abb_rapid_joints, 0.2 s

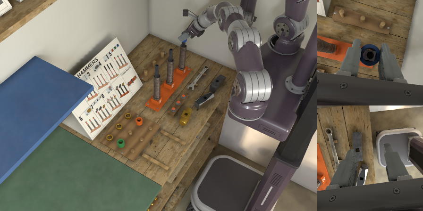R joints 16 7 59 116 -117 10 7, 257 -282 256, 0 -16 -99, -100 -8 1, 46. L joints -51 67 21 43 -52 38 -85, 531 -214 258, 59 5 -81, 8 -100 0, 32. Torso joints 893. Base. Camera -85 1026 1452, 32 -53 -79, -85 -53 1
T_ROB_R: MoveAbsJ [15.9,6.6,58.8,116.5,-116.9,10.1,6.6], vmax, fine, tool0;
T_ROB_R: g_MoveTo 45.9;
T_ROB_L: MoveAbsJ [-50.6,66.5,21.2,43.5,-52.0,38.3,-85.4], vmax, fine, tool0;
T_ROB_L: g_MoveTo 31.9;
Set_torso [893.3];
Set_base [0.0,0.0,0.0];

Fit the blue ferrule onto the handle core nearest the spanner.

T_ROB_R: MoveAbsJ [15.9,6.5,58.9,116.5,-116.9,10.1,6.6], vmax, fine, tool0;
T_ROB_L: MoveAbsJ [-50.7,69.8,20.9,41.4,-53.0,37.7,-84.2], vmax, fine, tool0;
T_ROB_L: g_MoveTo 0.0;
Set_base [0.0,-0.1,0.0];
